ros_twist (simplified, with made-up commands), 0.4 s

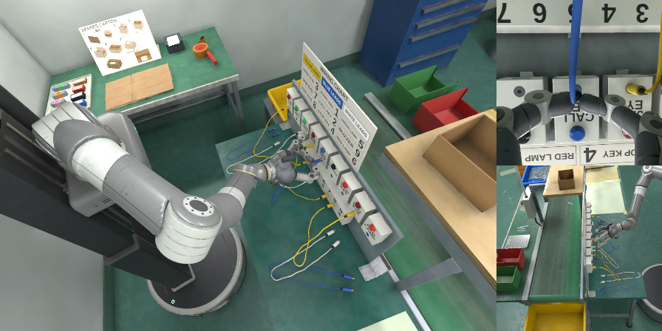R 665 -181 970, 94 -12 -31, 15 99 7, 4, tips 0 -17 159, 30 95 176, 0 10 162, -30 93 176. Base. Camera 286 -576 1781, 17 53 -83, 87 -48 -13

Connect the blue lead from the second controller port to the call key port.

twist: {linear: {x: 0.012, y: -0.002, z: 0.001}, angular: {x: -0.03, y: -0.25, z: -0.05}}
gripper: {position: 0.000}
thumb: {thumb_x: 0.000, thumb_y: 0.004, thumb_z: -0.004}
index: {index_x: 0.000, index_y: 0.000, index_z: 0.000}
middle: {middle_x: 0.000, middle_y: -0.006, middle_z: -0.006}
ring: {ring_x: 0.000, ring_y: 0.000, ring_z: 0.000}
cmd_vel: {linear: {x: 0.000, y: 0.000}, angular: {z: 0.000}}
